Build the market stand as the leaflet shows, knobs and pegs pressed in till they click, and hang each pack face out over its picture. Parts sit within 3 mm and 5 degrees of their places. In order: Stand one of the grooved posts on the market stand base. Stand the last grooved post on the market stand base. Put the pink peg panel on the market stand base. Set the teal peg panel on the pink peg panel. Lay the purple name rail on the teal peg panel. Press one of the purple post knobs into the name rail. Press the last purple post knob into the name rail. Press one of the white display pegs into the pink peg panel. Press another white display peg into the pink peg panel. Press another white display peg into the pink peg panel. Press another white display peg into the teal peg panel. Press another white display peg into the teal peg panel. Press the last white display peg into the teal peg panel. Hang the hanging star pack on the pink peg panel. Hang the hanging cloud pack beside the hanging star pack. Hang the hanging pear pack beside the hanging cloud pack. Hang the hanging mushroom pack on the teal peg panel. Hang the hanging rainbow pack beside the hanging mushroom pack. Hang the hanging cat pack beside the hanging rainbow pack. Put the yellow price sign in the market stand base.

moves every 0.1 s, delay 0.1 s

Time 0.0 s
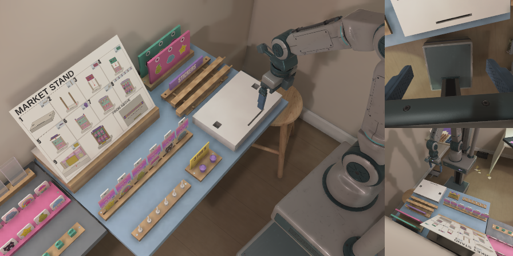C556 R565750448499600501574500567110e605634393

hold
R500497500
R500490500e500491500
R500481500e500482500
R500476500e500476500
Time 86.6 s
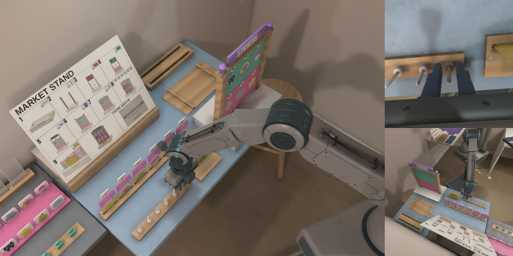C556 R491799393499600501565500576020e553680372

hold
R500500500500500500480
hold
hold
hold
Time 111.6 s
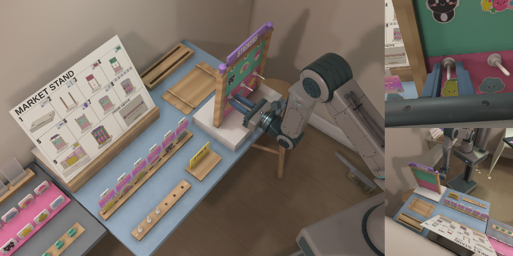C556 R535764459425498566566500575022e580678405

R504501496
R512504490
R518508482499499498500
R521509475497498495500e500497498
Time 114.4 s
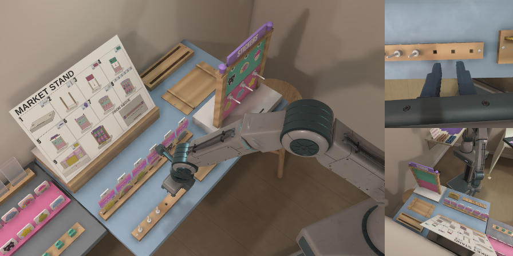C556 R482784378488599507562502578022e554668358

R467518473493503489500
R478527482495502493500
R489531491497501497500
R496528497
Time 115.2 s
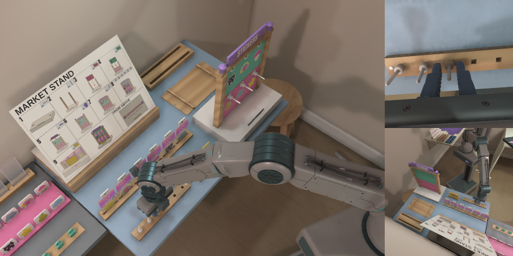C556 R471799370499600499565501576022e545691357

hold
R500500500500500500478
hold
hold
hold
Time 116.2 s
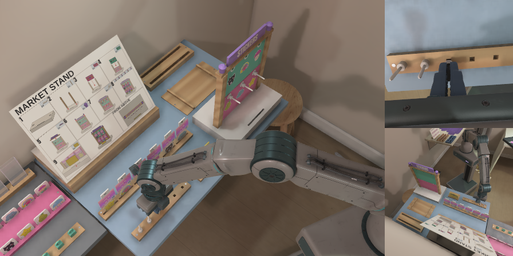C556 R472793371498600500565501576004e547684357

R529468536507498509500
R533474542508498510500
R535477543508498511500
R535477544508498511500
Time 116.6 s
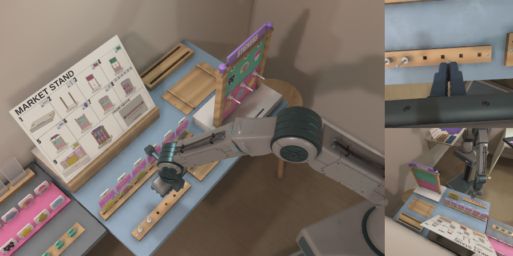C556 R483781385485598510563502578004e558664360

R535477544509497511500
R534477544509497511500
R534476543509498512500
R535476544509498512500
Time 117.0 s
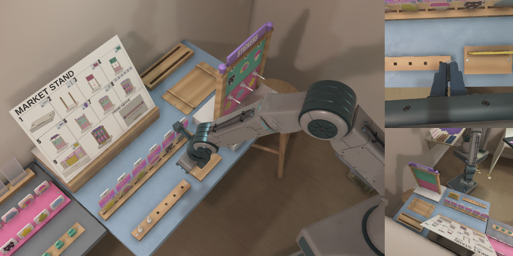C556 R497771403469593521560502580004e571650365

R535476544509498512500
R535477544509499512500
R535477543510499513500
R535476543510499513500
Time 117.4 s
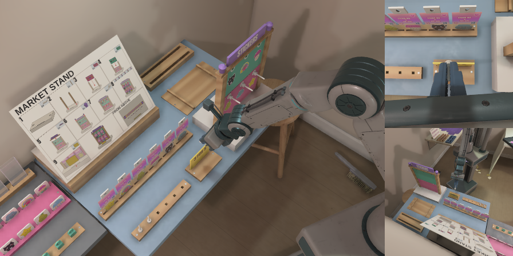C556 R511762421453583532558501582004e585642371

R535476544510499513500
R535477545510500514500
R536477544511500514500
R536477543512501515500e523498517
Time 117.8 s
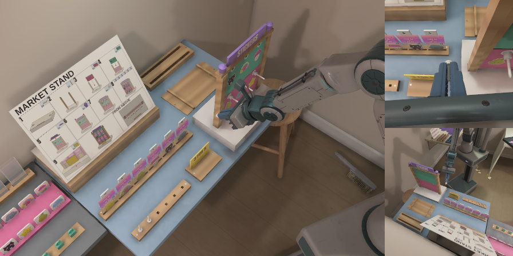C556 R526752439439567542557500582004e598639380

R536476543512502516500e520501517
R536477543512502516500e518505520
R536478543512503516500
R536479541512503517500
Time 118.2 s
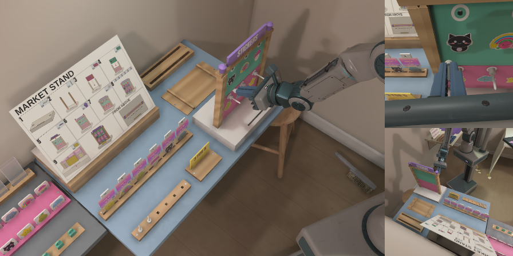C556 R541742456428545553559498581004e606640387

R535480540513504517500
R535480540513504517500
R534480539512503516500
R531481537511503515500
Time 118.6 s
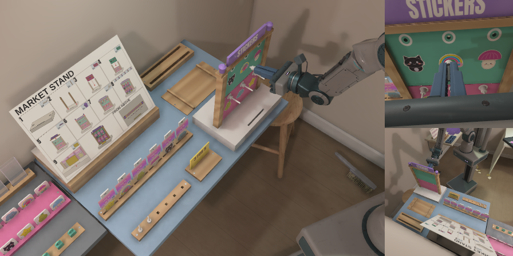C556 R555734472424517563563499577004e613646398

R518485532509502512500
R505491525506502508500
R498496514
R498498505
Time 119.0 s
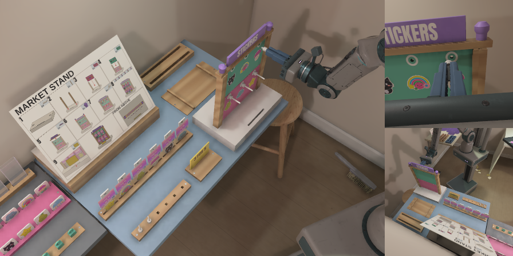C556 R562729484424499566566500576004e616652405

hold
hold
hold
R499501500
R497501501
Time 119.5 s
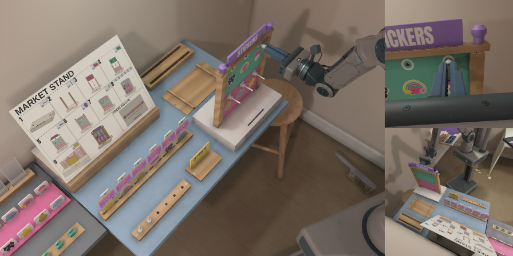C556 R562729484425499566566500575004e615652405

R495501504
R493501505
R491500507
R490500508
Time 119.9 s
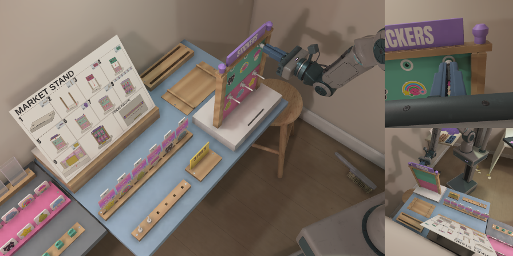C556 R559729486425499566566500575004e614653405

R492500507
hold
R501500500
R505500495
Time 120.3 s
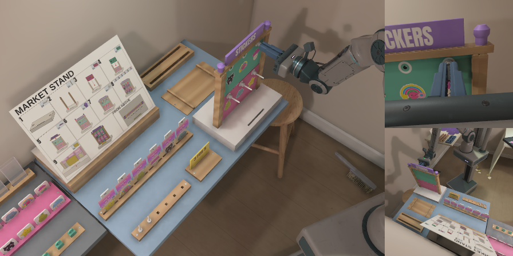C556 R557729488425499566566500575004e614653406

R505500495
R503500498
R501500500
hold
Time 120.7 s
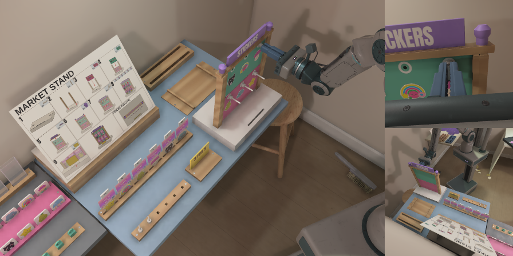C556 R559729486425499566566500575004e614653405

hold
hold
hold
R501500501
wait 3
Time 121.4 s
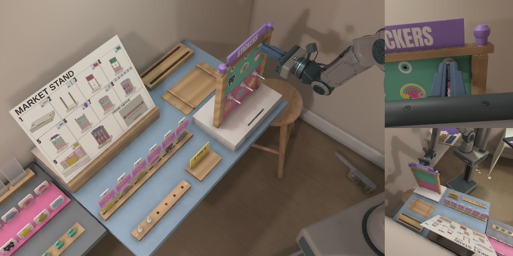C556 R559729487425499566566500575004e614653405

R501500500500500500518
hold
R500500500
hold
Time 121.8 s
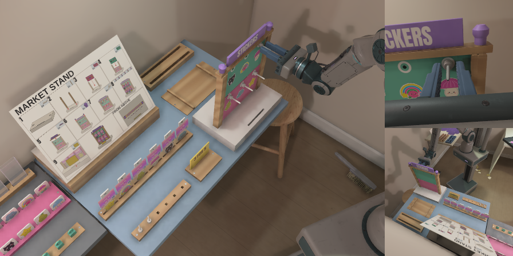C556 R559729487425499566566500575022e615653405

R501501499
R508504493
R516507485
R521510474498499497500
R520513466495498493500
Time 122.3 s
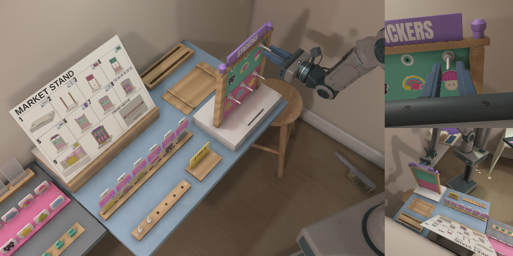C556 R564732481424501566566500576022e616652405

R513512461491497488500
R505511461489497485500
R501509462488497484500
R499510462488496484500
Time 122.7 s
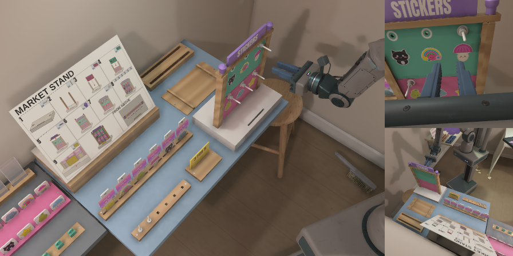C556 R568736466424524561562499578022e618642394

R499510461488496484500
R496511460488497483500
R490513458488497483500
R483515456487498484500
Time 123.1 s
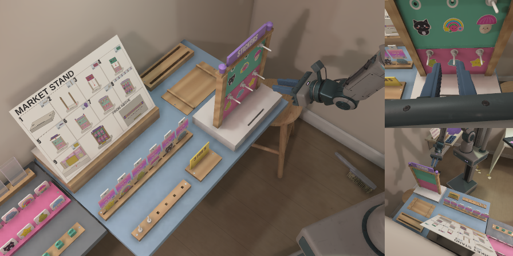C556 R566741450430550551558498581022e617633381

R476517455487498484500
R470518454488499485500
R465519456489499486500
R463520458490500487500
